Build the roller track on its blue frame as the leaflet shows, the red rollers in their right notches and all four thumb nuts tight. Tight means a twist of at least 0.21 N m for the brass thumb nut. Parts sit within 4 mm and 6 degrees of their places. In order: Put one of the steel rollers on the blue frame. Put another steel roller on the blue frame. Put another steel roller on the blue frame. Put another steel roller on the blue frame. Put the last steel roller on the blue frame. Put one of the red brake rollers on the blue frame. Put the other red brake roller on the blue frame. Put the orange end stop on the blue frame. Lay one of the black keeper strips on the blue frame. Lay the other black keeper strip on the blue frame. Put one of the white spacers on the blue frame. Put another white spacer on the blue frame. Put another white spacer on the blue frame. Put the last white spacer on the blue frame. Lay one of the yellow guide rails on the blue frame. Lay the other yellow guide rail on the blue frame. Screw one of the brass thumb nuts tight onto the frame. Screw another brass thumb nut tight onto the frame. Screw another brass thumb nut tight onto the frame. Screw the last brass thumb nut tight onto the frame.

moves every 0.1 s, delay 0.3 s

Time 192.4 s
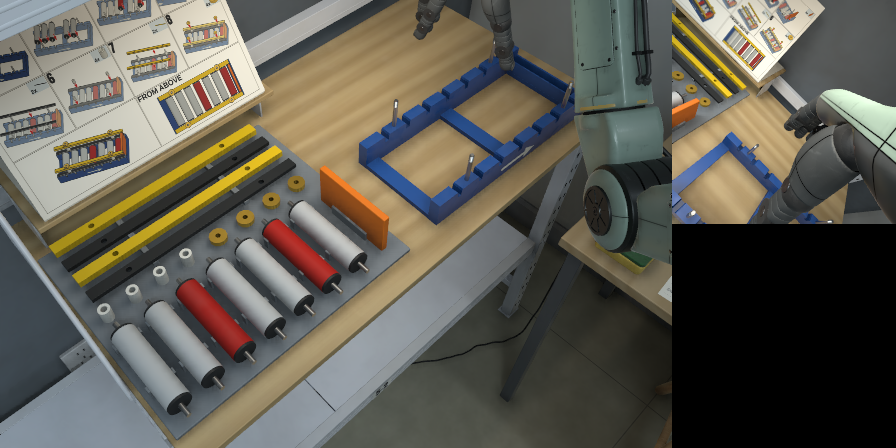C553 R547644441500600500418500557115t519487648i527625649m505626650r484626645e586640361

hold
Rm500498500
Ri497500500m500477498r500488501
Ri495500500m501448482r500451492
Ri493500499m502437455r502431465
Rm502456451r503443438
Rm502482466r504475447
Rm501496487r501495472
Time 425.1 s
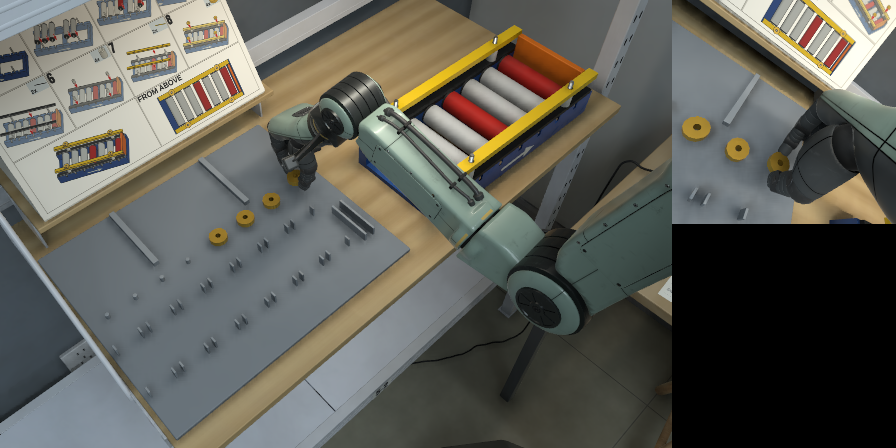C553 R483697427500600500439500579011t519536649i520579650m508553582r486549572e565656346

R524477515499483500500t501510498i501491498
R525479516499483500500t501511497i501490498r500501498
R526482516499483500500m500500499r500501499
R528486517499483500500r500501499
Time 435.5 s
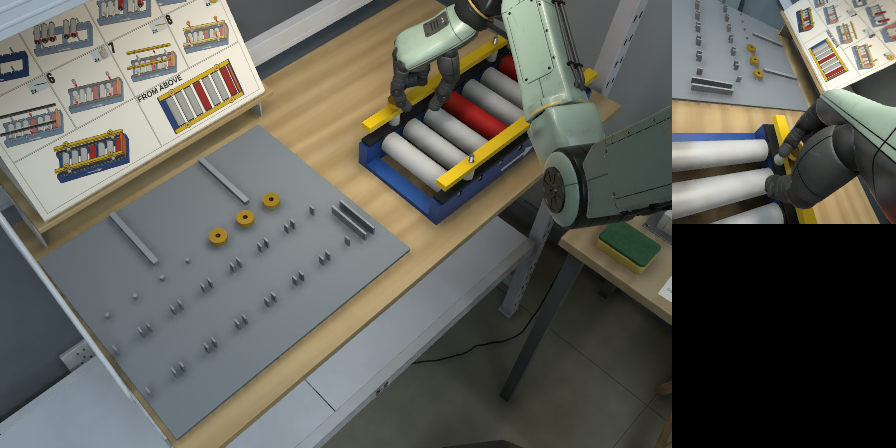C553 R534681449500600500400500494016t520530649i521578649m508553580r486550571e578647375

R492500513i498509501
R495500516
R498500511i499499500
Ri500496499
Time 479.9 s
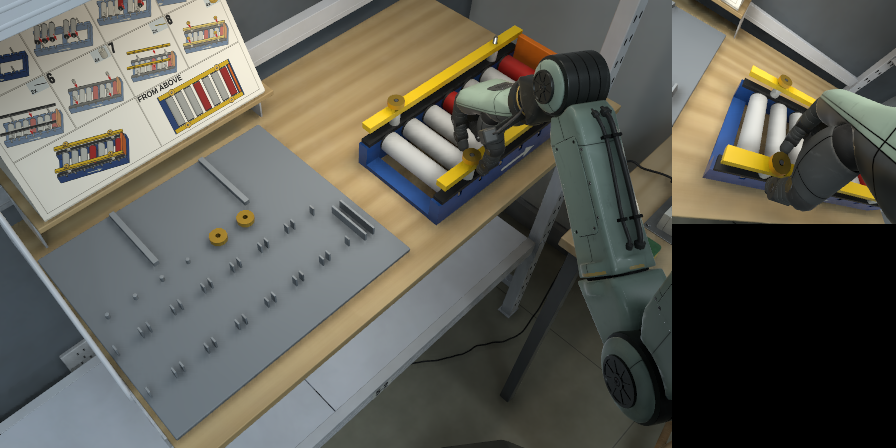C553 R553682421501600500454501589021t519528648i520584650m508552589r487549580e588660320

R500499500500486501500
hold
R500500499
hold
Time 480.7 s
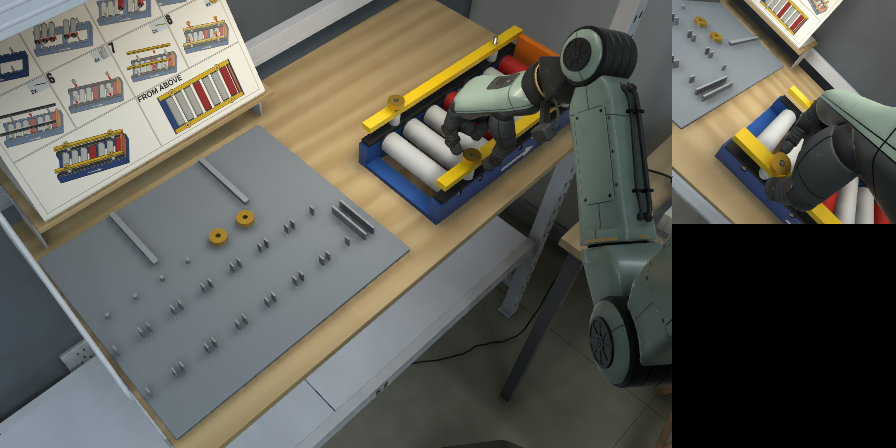C553 R553682421500600500419500559021t519528648i520584650m508552589r487549580e586660330

Rt500503500i500495500
Rt500503500i501494500
Rt500504500i500500499
Rt501504499i501493498
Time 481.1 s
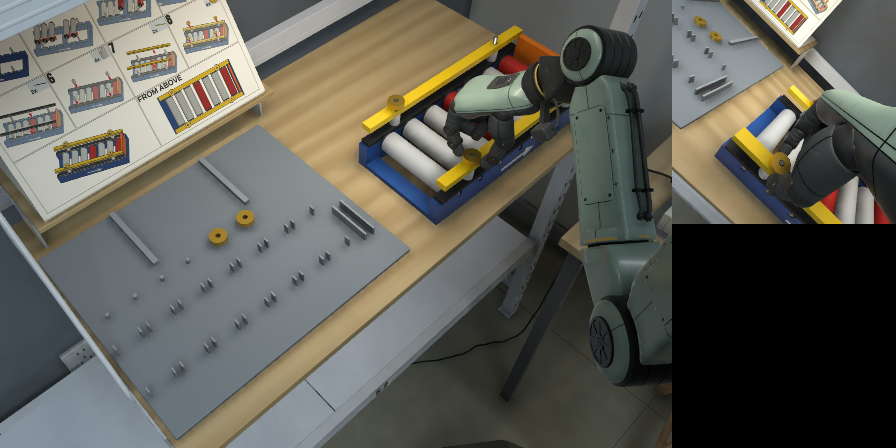C553 R553682421500600500419500559014t519533648i520579650m508552590r487549580e586660330

Rt502515496i503482495m500500497r500500497
Rt503525491i505471490m500499496r500500496
R500500500500502500500t503528490i506469488m500500496
R501500500500506500500t503529490m500500496r500500497
R500500498499509500500m500500496r500500497
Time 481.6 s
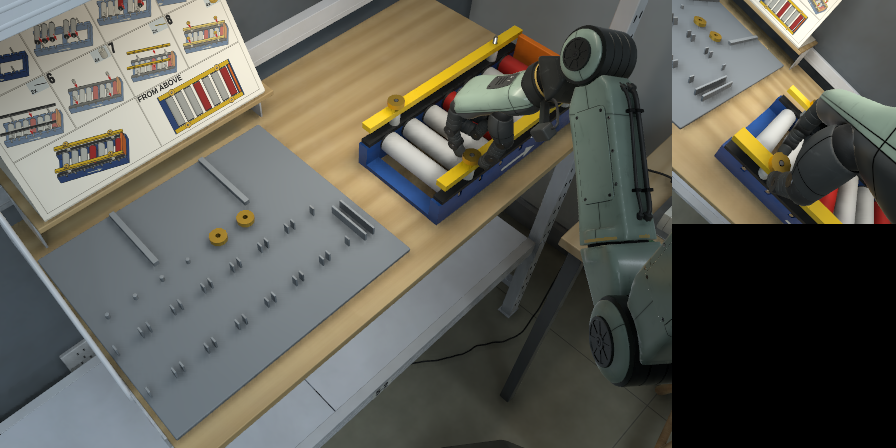C553 R553682421500600500420500559010t520535648i521577650m508553588r487549578e586660330

R499499498499510500500t504529489m500500496r500500497
R499499498500509500500t504529489i487475488m500500496r500501497
R498499498500509500500t506529489i487474488m500500496r500501497
R498499498500509500500t508528489i487474487m500500496r500501497
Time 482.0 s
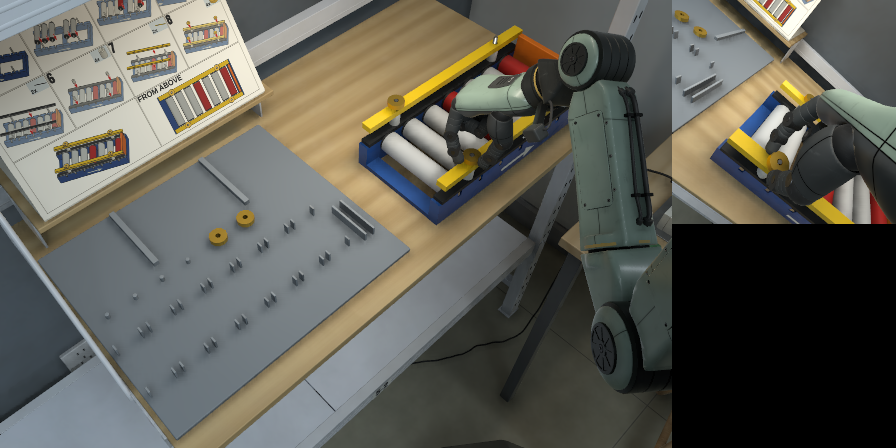C553 R554682422500600500427500568006t520537648i539570649m508552583r487549574e586660328

R499500501500509499500t511528489m500501497r500501497
R503500506500510499500t506526491i496476489
R509499508501511499500t497517493m500501499r500501498
R512499505501511500500t494508497i504482492r500501499
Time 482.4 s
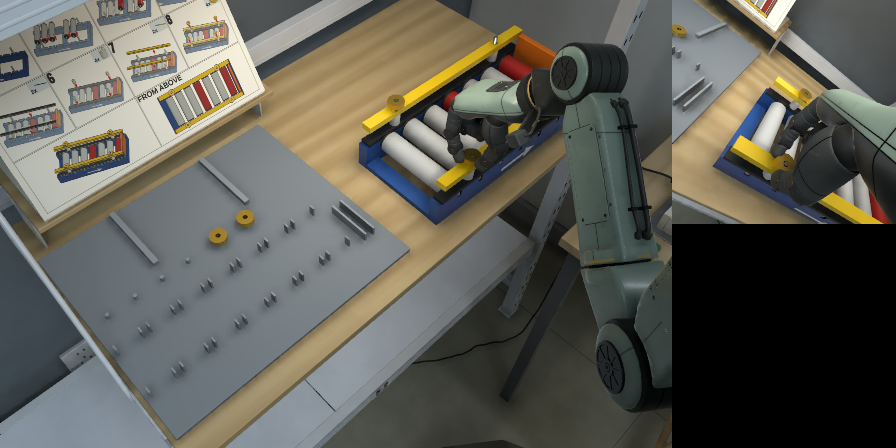C553 R552682419500600499437500578000t521542647i526570649m508553577r487550570e587660323

R512499504501511500500
R511499504501511499500i504481492
R509500505500512499500t494509497i504480491
R509500505500512499500i504479491
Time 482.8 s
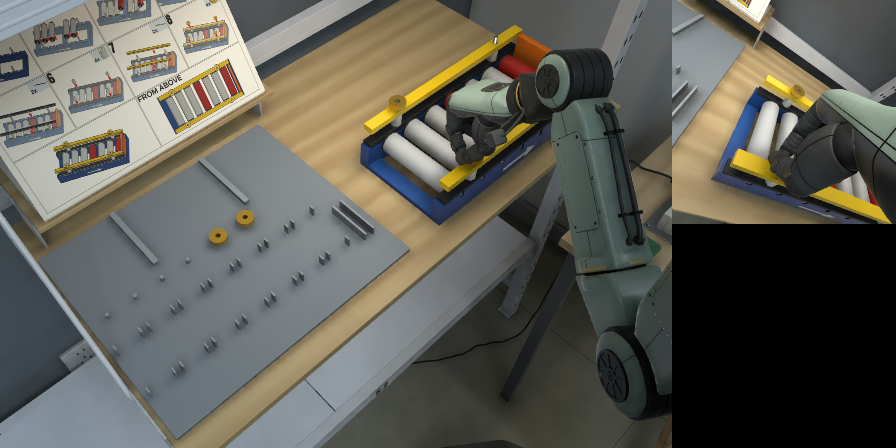C553 R551682420500600499449500586000t529557641i523563647m508554576r486551568e587660321

R510500504501511499500t493511496i504479490
R510500504501511499500t489485506i499508503m500499503r500499502
Rt488489506i498505502m500499514r500497512
R509500504t489492505i499502502m500499513
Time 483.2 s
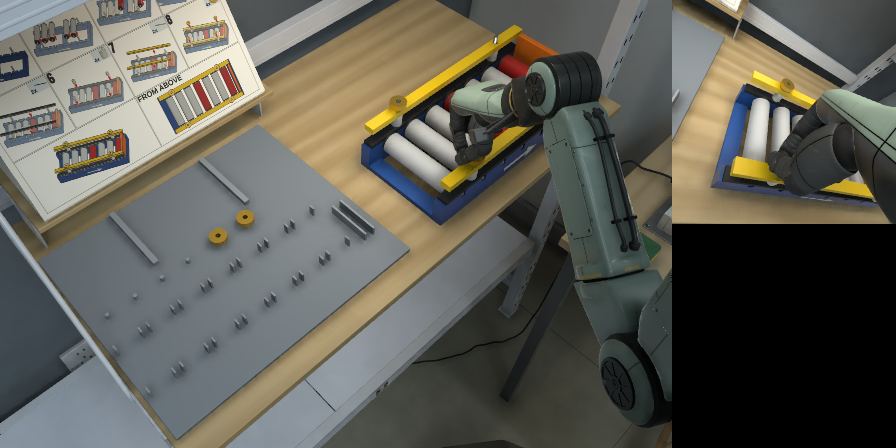C553 R551682420500600499463501593000t531555643i523563648m508554576r486551568e588660320

R509501505t494496502
Rt496497500i499500501
Rt496505499i499500500
R503500501500500500500t498517494i501490495m500500497r500500498
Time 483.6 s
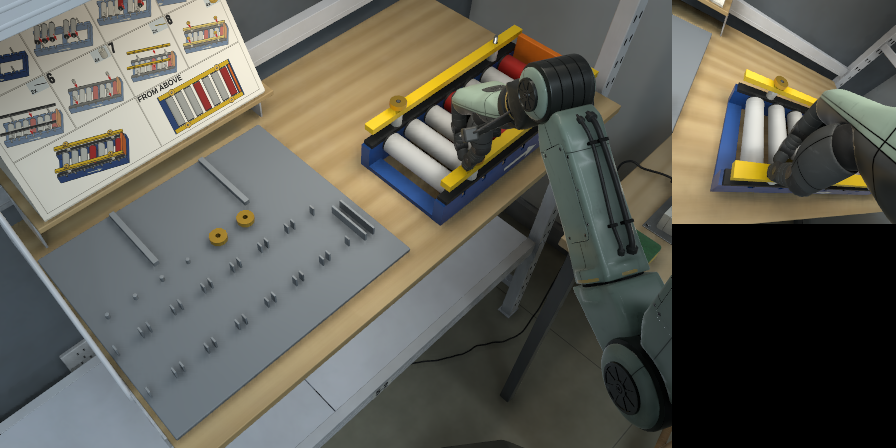C553 R551681420500600500470501595000t523544649i523563649m508552589r487548579e588660319

Rt499528489i503480490m500499496r500500496
Rt500530487i504476488m500500496
Ri503482490m500500496r500500496
Ri503481490m500500496r500500497
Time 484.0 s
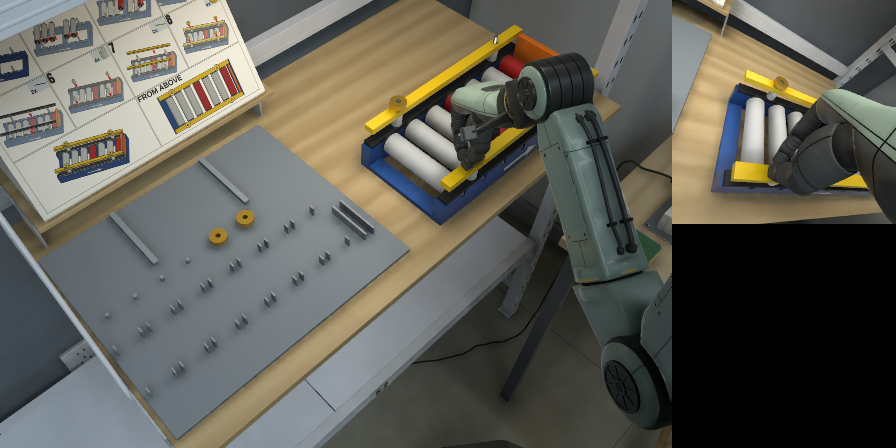C553 R551681420500600499470501595000t523546648i523560648m508552588r487548578e588660319

R501500501500500500500m500500496r500500497
Rt500527488i503481490m500500496r500501497
Rm500500496r500501497
Rm500500496r500501497
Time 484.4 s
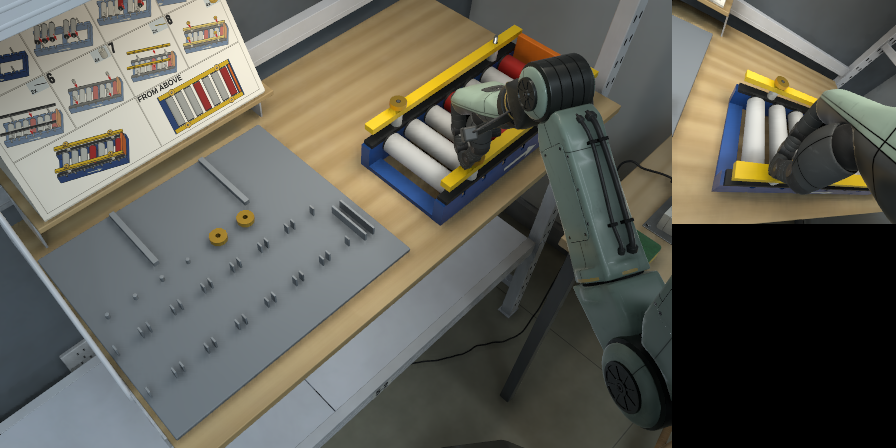C553 R551681420500600499470501595000t523548648i524557647m508552582r487548573e588660319

Rt502527488
Rt502517493i501492496m500500502r500500501
Rt500497499i498513502m500500507r500499507
Rt500482500i498520502m500500507r500500508
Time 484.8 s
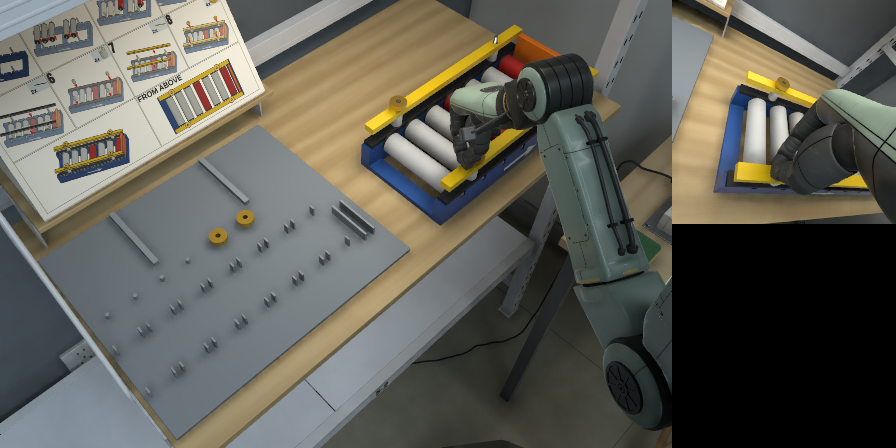C553 R550681420499600499470501595000t520547648i524556647m508552577r486550569e588660319

Rt497477501i496530504m500500508r500499507
R501500501t498480501i497526503m500500506r500499504
Rt500494500i498513501m500500503
Ri499502500m500501502r500500501
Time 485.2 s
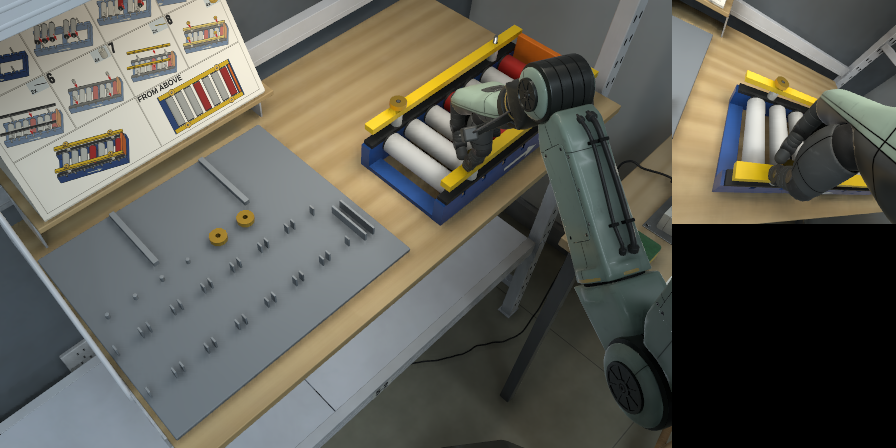C553 R551681420500600499470501595005t520537648i522570648m508552584r487549576e588660319

R500500500500498500500t500503500i500497500
R501500501500487500500m500500501
R502500502500475500500
R502500501500468500500
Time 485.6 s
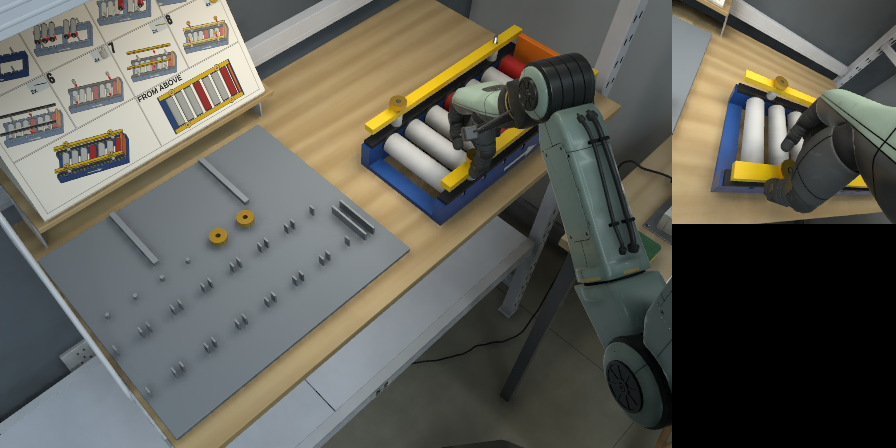C553 R551681420500600499470501595025t520526648i520588650m508552589r487548579e588660319

R501499501500466500500
R501500501500464500500
R500500501499463500500
R500499501499463500500
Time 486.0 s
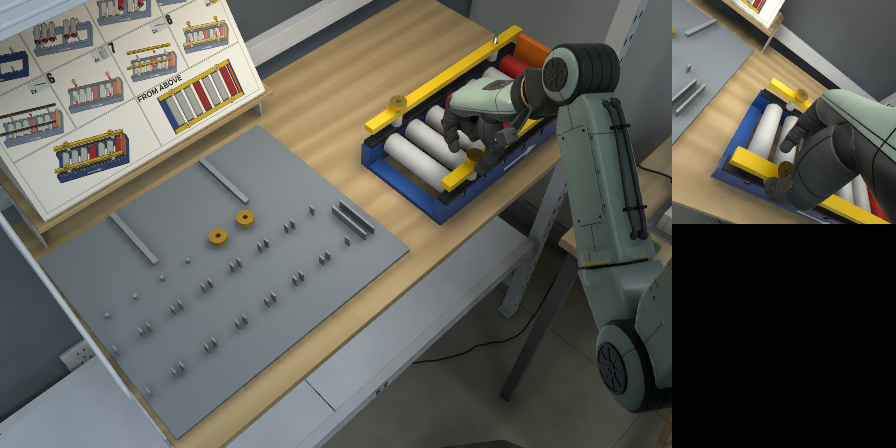C553 R551681420500600499436501576022t519528648i520586650m508552590r487548580e587660323

R500499501499463500500t499502500
R500500501499471500500t499503500
R500500501499486500500t498504500
R499499501t497505499
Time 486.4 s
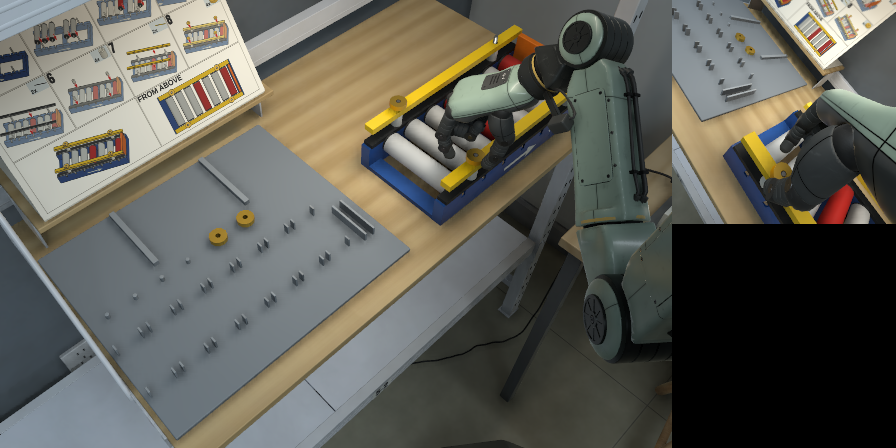C553 R552681420501600500405501530024t520526649i520586650m508552590r487548580e586660336

Rt496506499
Rt495506499
R503500503t495507499
R510501506501500500500
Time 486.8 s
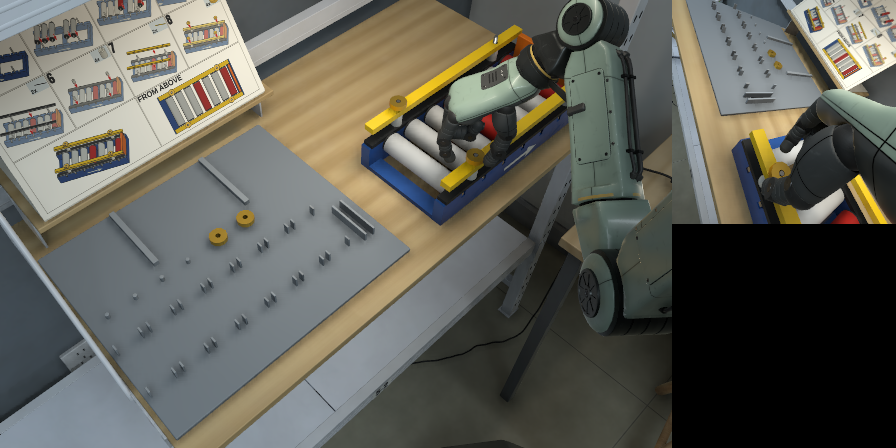C553 R552681420501600499401501511025t522526649i520586650m508552590r487548580e586659344

R512501506t495507499
Rt499502499
R501500500500501500500t502498500
Rt503496500
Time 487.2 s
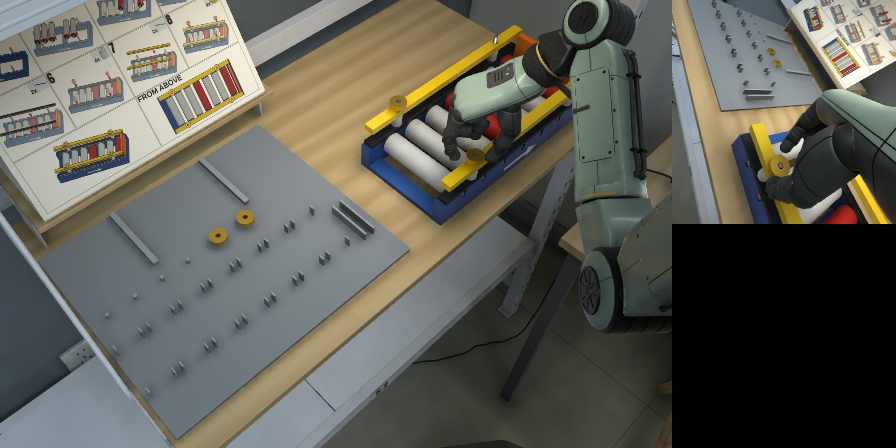C553 R555681422501600500401500511019t517531649i520586650m508552590r487548580e586659345

R500500499500500500500
R500500500t501503500i500497500
Ri500496500
Ri500496500
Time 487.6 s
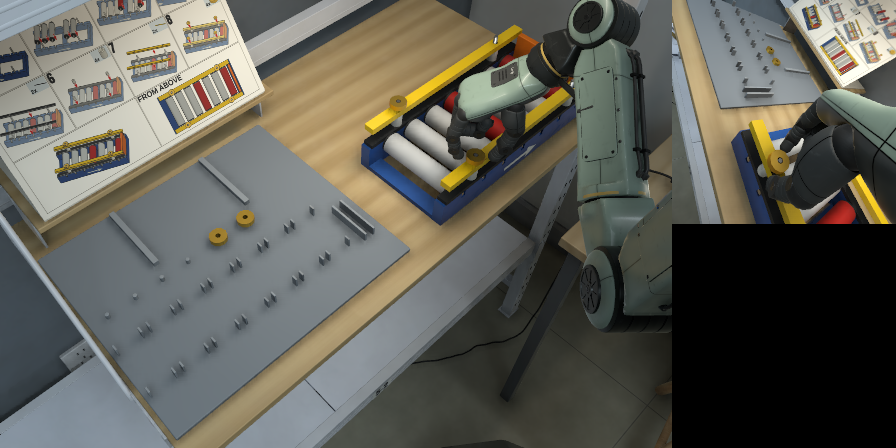C553 R555681422500600500401500512020t519530648i520586650m508552590r487548580e586659345

Rt500503500i501495500
Ri500498500
Rt500502501i500501500
Rt500503501i500501500
Rt500503500
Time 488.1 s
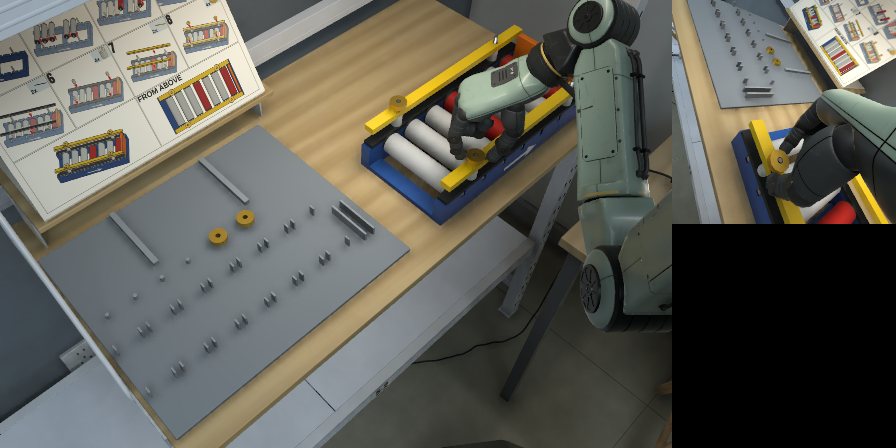C553 R555681422500600500401500511015t520534648i520583651m508552590r487548580e586659345

Rt500505500
Rt500506500
Rt500506498i501492498m500500499
Rt501515495i502482495m500500497r500500497
Rt502524490i504473491m500499496r500500496
Rt503527490i505472491m500500496
R500499500500502500500t502520493i503479494m500500496r500500497
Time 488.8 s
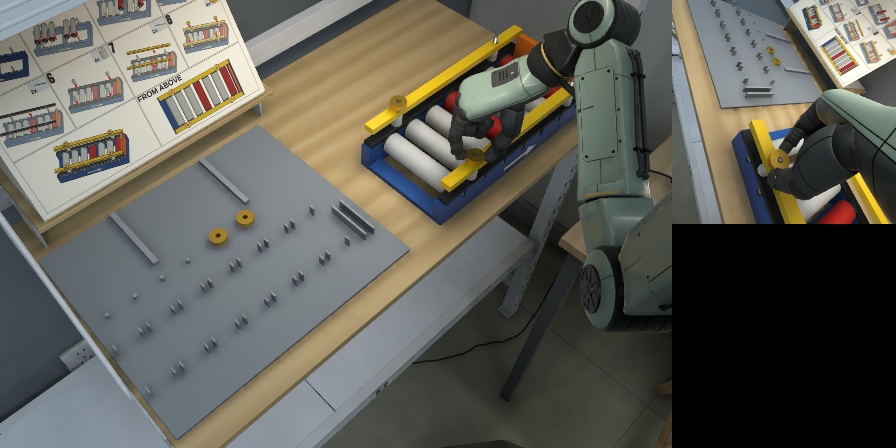C553 R556681422500600500401500511010t520539649i521582650m508552589r487548579e586659345

R500499500500506500500t502517494i502481495m500500496r500500497
R500499499500509500500t502512496i500486496m500500496r500500497
R500499499500510500500i501486497m500500496r500501497
R500499500500511500500t503514496m500500496r500501497
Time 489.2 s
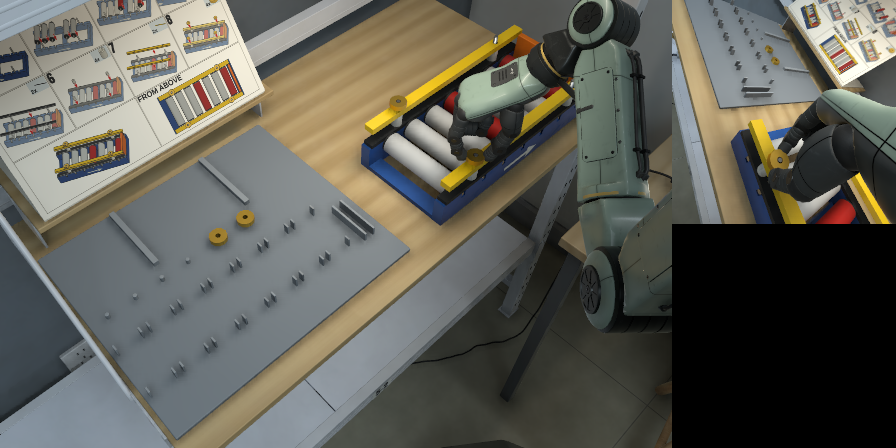C553 R555681422500600500401500514008t519539648i521581650m508552584r487548575e586659345

R500499500500510500500m500500496r500501497
R500500499501510500500t504518495i502484496m500501497r500501497
R500500499501510500500t505521493i503481494r500501498
R500499499500510500500t506524492i504479493m500502499r500502498
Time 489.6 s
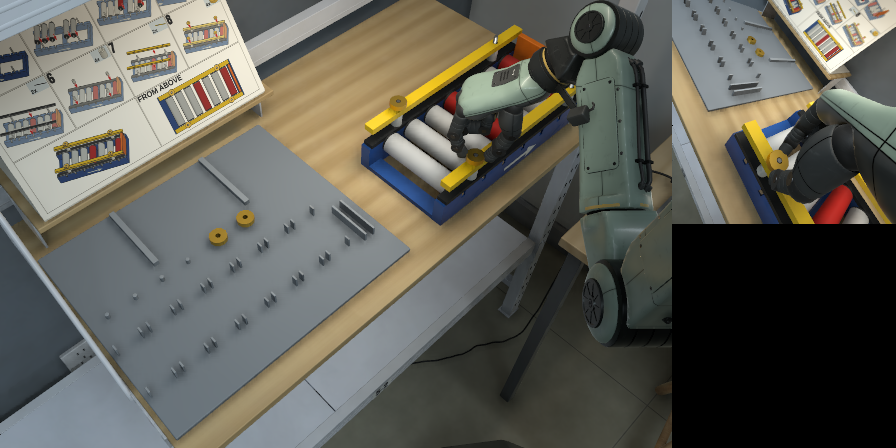C553 R555681422500600500404500529008t518538648i520579650m508552578r487549571e586659340

R500499499500510500500t507526491i504476492
R500499499500510500500t508529489i504474491
R499499498500511500500
R499499498500511500500
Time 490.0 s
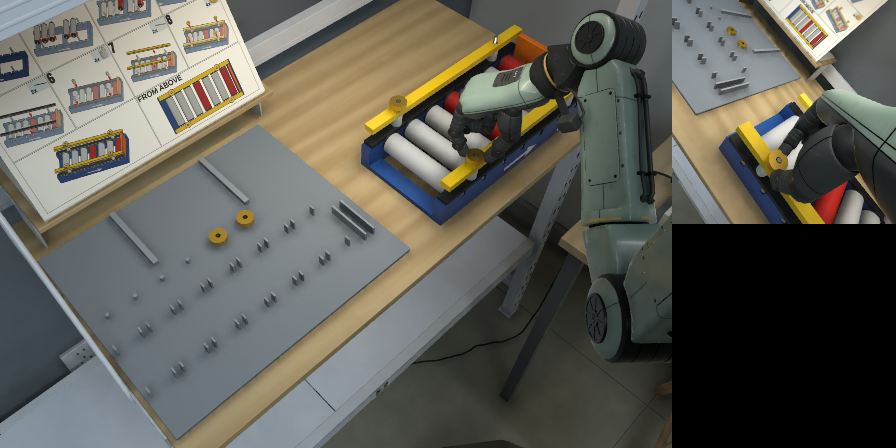C553 R556682422500600500410500543008t517539648i521578650m508554576r487551568e586660336

R499499498500510500500t510529489
R499499499500510500500
R499499499500510500500
R499499498500510500500
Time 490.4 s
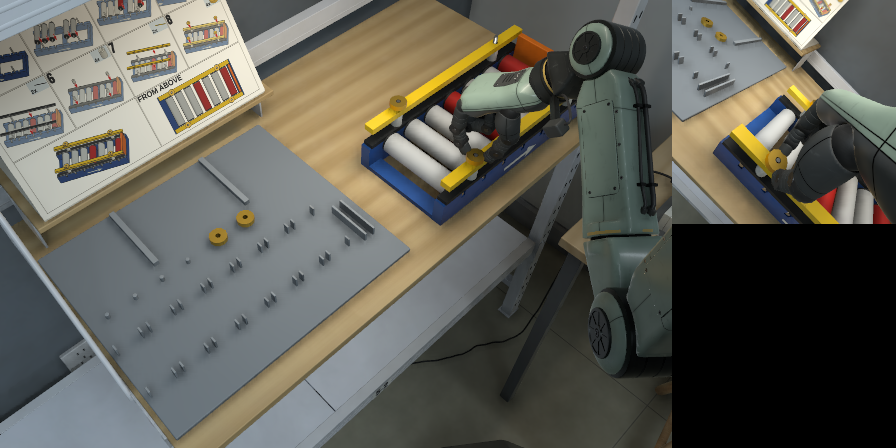C553 R556681422500600500418500557007t515540648i521577650m508554576r487552567e586660332

R499499498500511500500t514529489
R499499498500509500500
hold
Rt508523491i505476491
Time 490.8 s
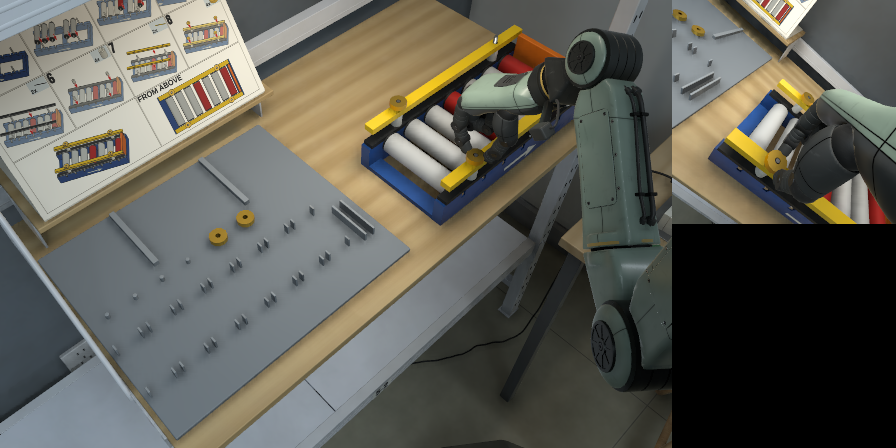C553 R556681422500600500427500568006t513540648i521577649m508554576r487552567e586660328

hold
Rt507524491i504474490
R498500497500500500500
hold
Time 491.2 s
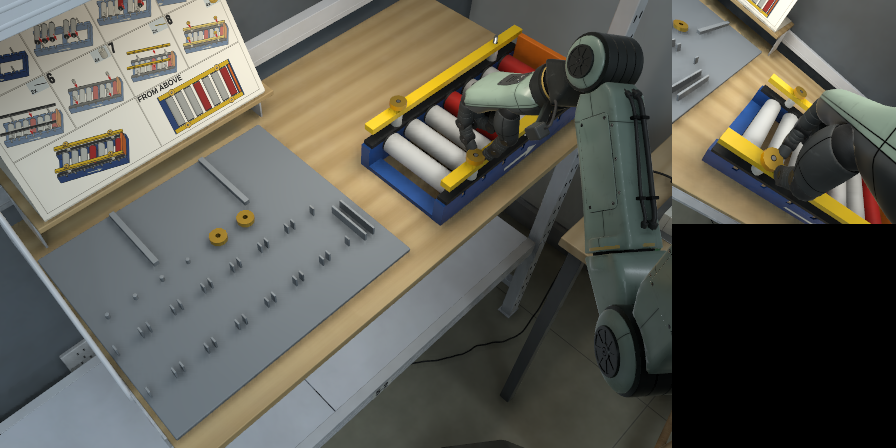C553 R557681423500600501432499573000t514547646i523574649m508554576r487552567e586660326

Rt509521492i504476490
R498500494t506507498
R500500494t506506498
Ri504476490
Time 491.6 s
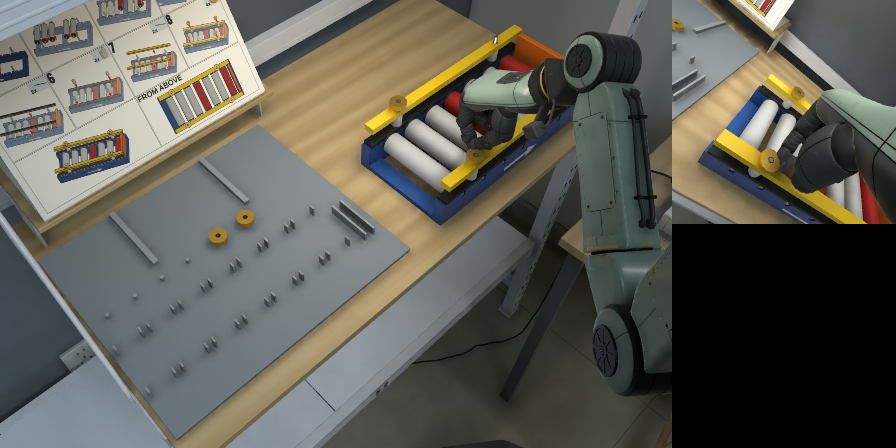C553 R557681424500600501432499574000t516564640i522569648m508554576r487552567e586660326

Rt506502499i504480492m500499501r500500501
Rt504486504i501494498m500501504r500498505
Rt502471507i499511502m500496508r500497509
Rt501464507i498517503m499498511r500500508
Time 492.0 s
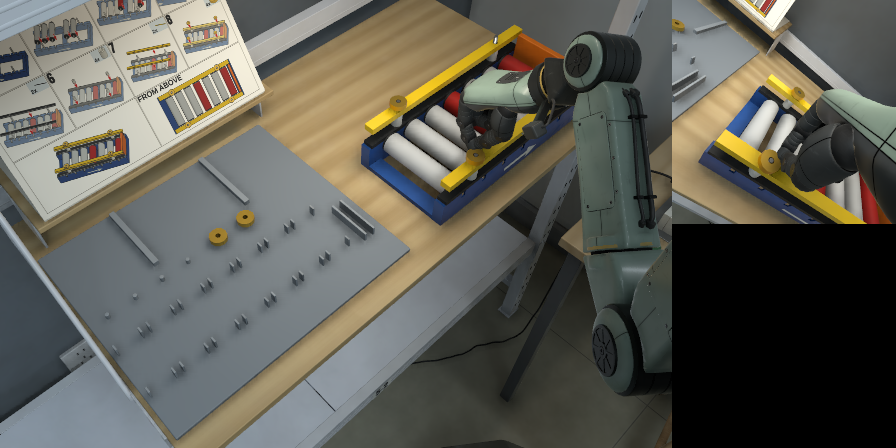C553 R557681424500600501432499574000t516564640i522569649m508555576r487552567e586660326

Rt503462507i499518502r500499507
Rt506467505i499508501m500501505
Rt503488502m500500503
Rt500502501m500500502
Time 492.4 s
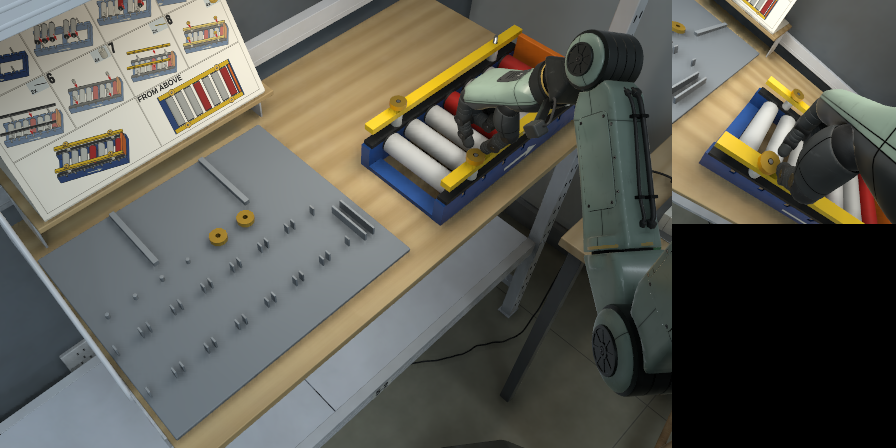C553 R557680423500600501432499573009t516539645i521582651m508552586r487550576e586660327

R499500500500491500500t499508500
R497500497499476500500
R497500497499467500500t500504500
R499500500500464500500
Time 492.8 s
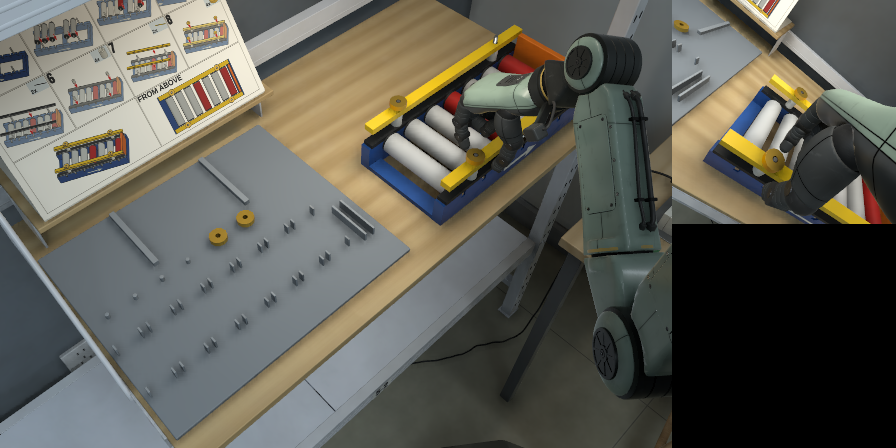C553 R556681423500600501430500572028t520522649i520587652m508552589r487548579e586660326

R500500501500463500500
R500500500499463500500
R500499500499472500500
R500499500499486500500
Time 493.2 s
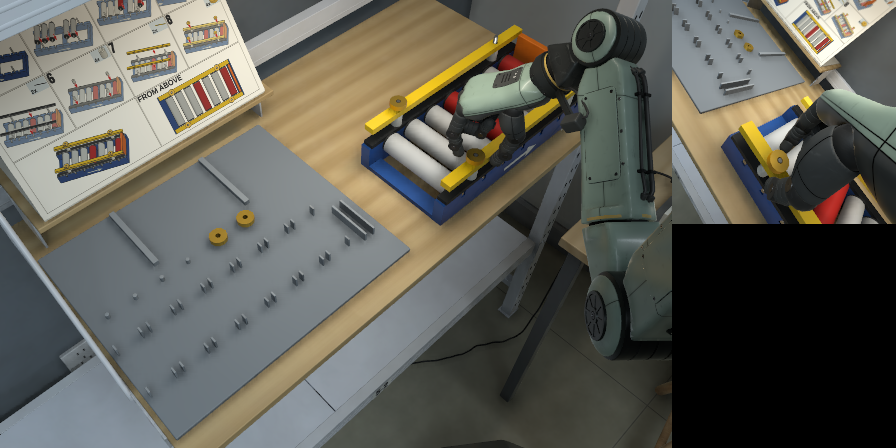C553 R556681422500600501405500530023t519528648i520587652m508552590r487548579e586660337

hold
hold
R500499500
hold
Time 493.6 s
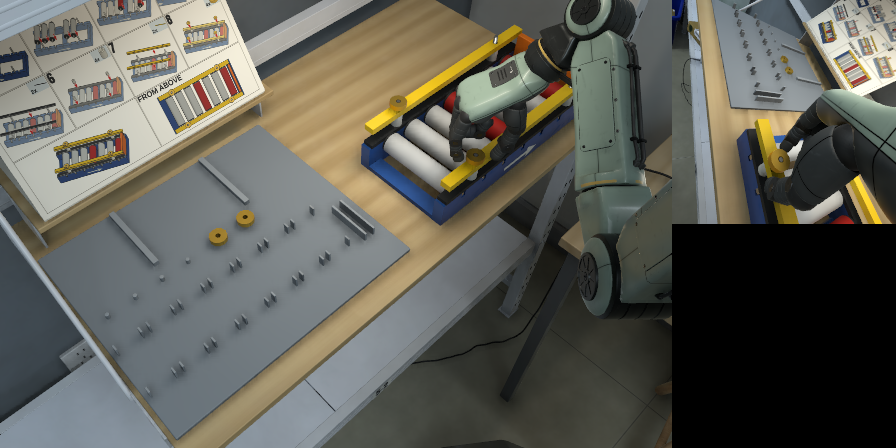C553 R556682422500600500400500497023t519528648i520587652m508552590r487548579e586658349

hold
R499500501
hold
hold
hold
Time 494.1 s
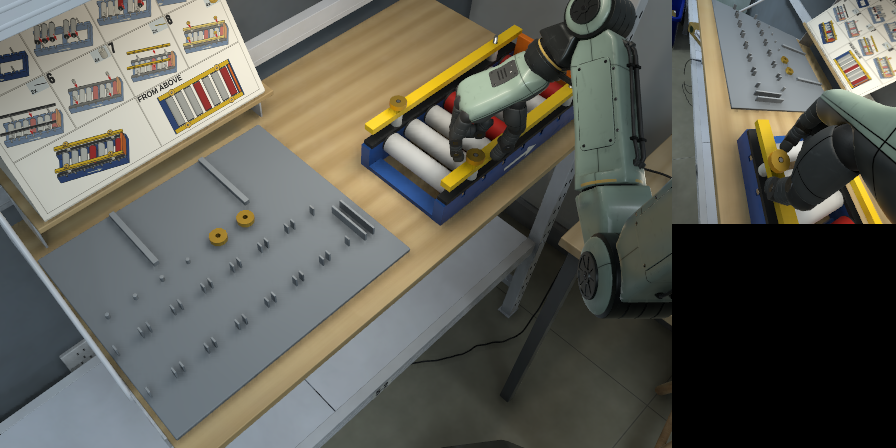C553 R556681422500600500400500497023t519528648i520587652m508552590r487548579e586658349

Rt500502500i501491500
Rt500503500i501490500
Rt500503500i501490500
Rt500503500i500496499
R501500500t500503500i500496499
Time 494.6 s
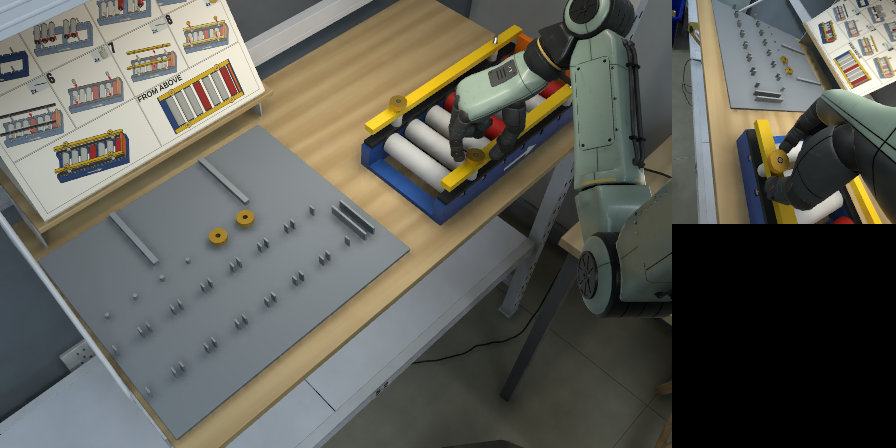C553 R555681422500600500400500497019t520529648i521582652m508552590r487548579e586658349

Rt500504500
Rt500504500
Rt500504500
Rt499504500
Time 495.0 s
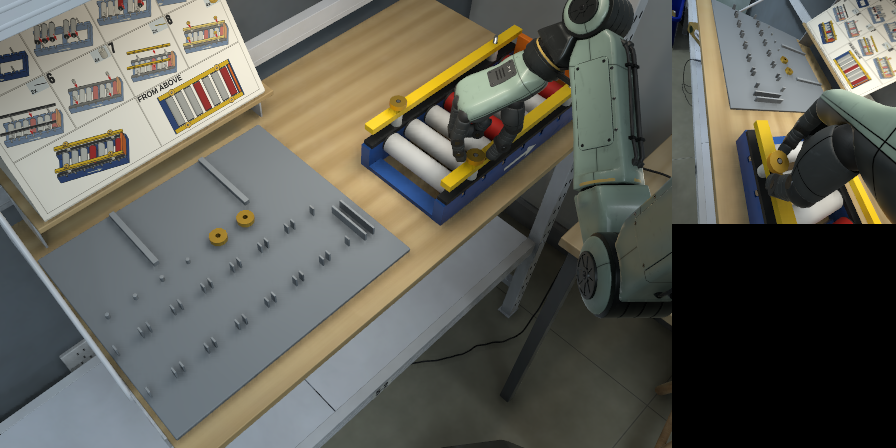C553 R555681422500600500400500497015t520533648i520580652m508552590r487548579e586658349

hold
Rt500504499i501488498m500500499
Rt502514495i504476493m500500497r500500497
Rt503525491i506466487m500499496r500500496
Rt503528489i506464485m500500496
R502499499500502500500m500500496r500500497
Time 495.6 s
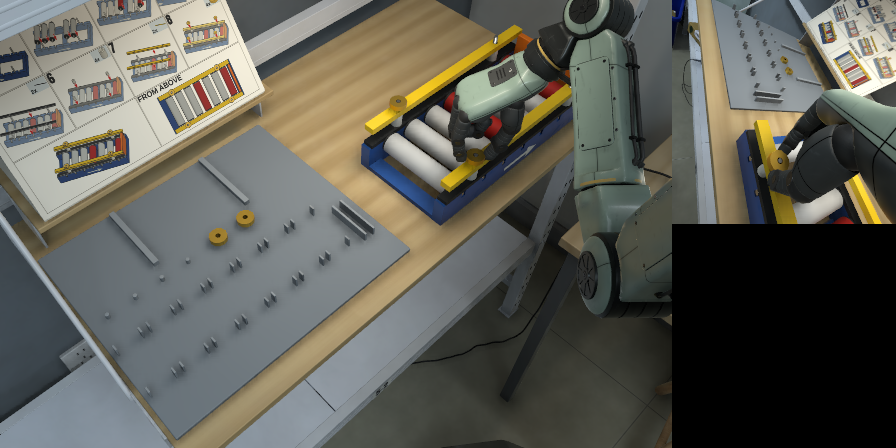C553 R555681422500600500400500497010t519537649i520580652m508552589r487548579e586658349

R502499499500506500500m500500496r500500497
R502499500501510499500t505528490i505465486m500500496r500500497
R502499501500511499500m500500496r500501497
R502499502500511500500
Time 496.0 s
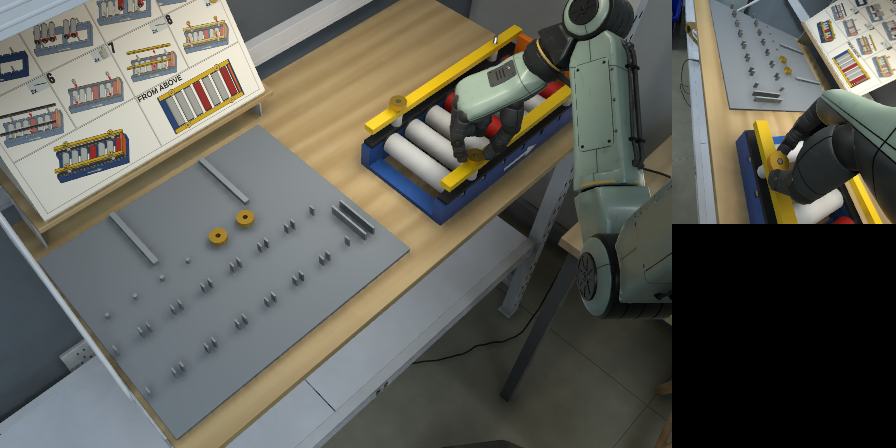C553 R555681422500600500400500500008t518538648i522578651m508552584r487549574e586658349

R503499502501511500500m500500496r500501497
R503499503501511500500
R503499503501511500500t511529489m500501498r500501497
R503499503501512500500
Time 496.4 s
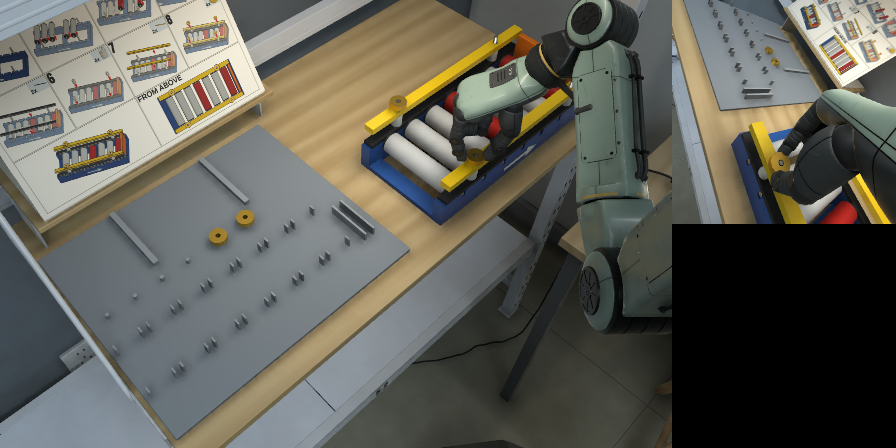C553 R555681421500600500401500515008t515538648i520577651m508552579r487549571e586659344

R503500501500511500500
R501500497499510500500i506468487m500501499r500501499
R500499496500510499500
R499499496500511499500
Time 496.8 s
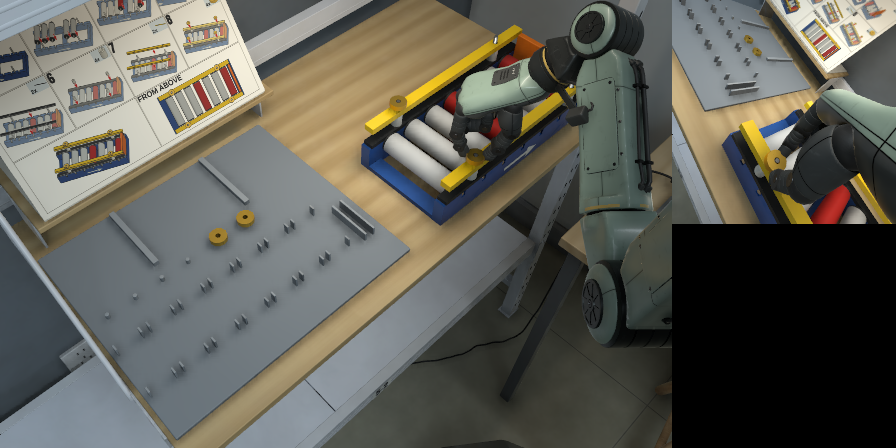C553 R555681423500600501405500530007t519539648i521576651m508553576r487551568e586659340

R500499496500511500500
R500499497500510500500
R500499497500510500500
R500499497500510500500
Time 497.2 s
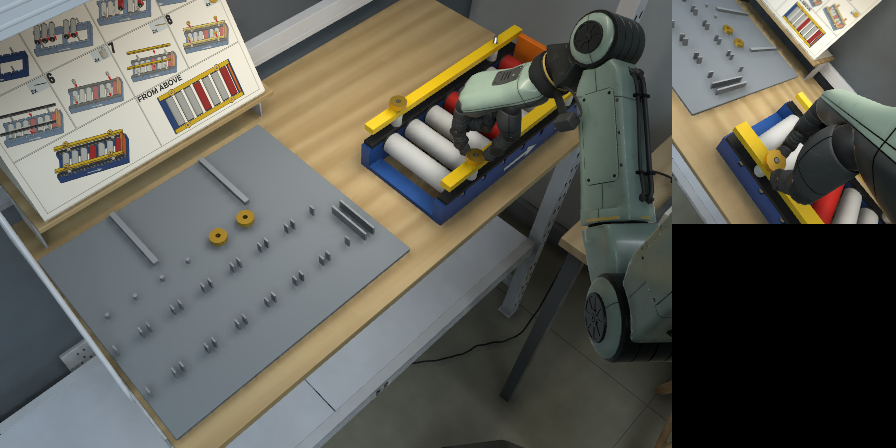C553 R555681423500600500411500545007t517539648i521575651m508554575r487551567e586660336

R499499497500510500500t511527490
R499499497500508499500
R500499497500505500500
Rt514528490i505470488
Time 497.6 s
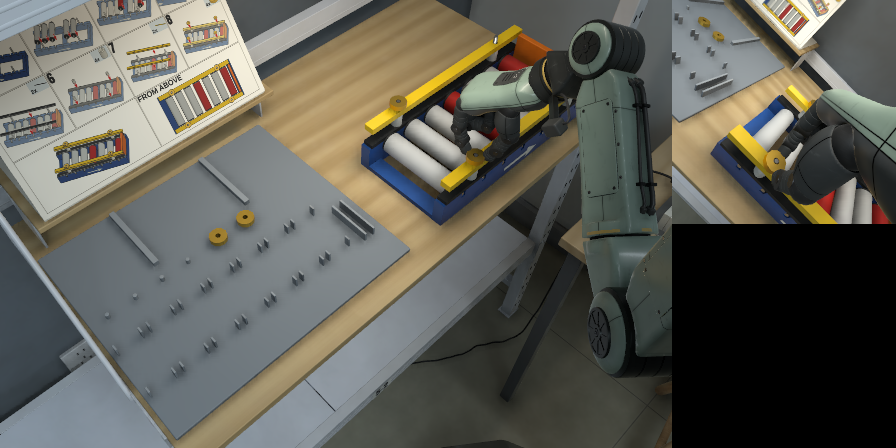C553 R556681423500600501418500557006t515539647i521575651m508554575r487551567e586660332

hold
hold
R499500498500500500500t514527489i501468486
hold
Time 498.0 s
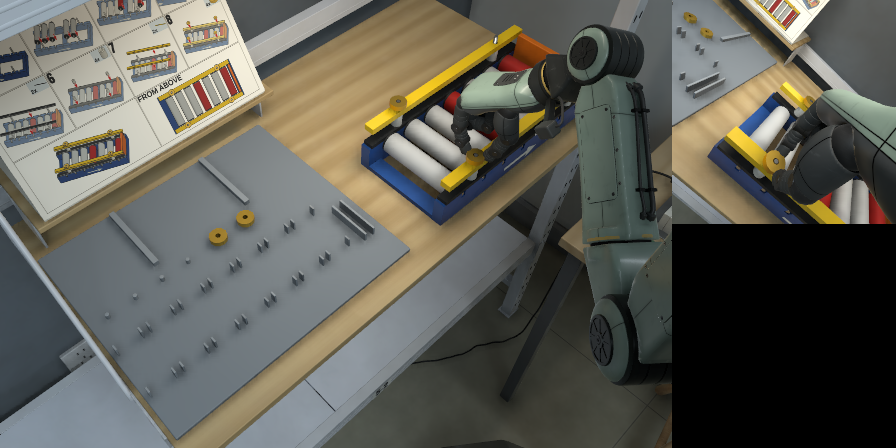C553 R556681423500600501422499562006t515540647i524575651m508554575r487551567e586660329

hold
Rt515527490i503469488
Rt514527489i504471488
Rt503524491i505473488
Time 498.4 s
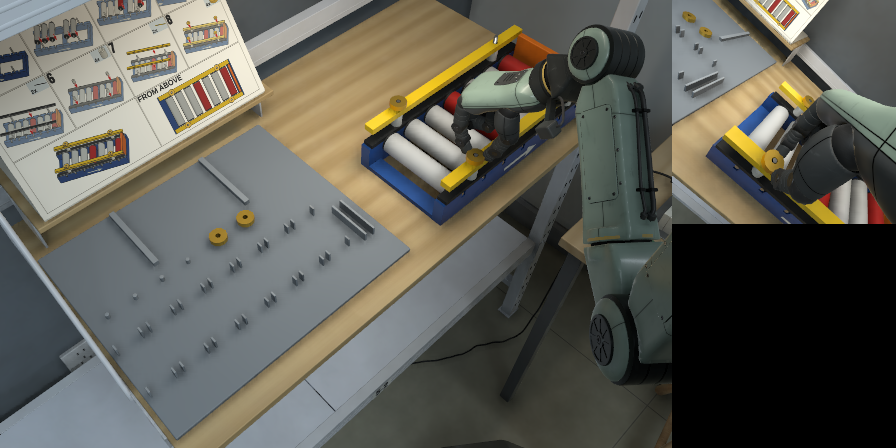C553 R556681423500600502422499562005t516540647i523574651m508554575r487551567e586660330

hold
Rt502519493i504477490
R495499492t504507498i501489496
R496499490498499500500t505491503i500502500
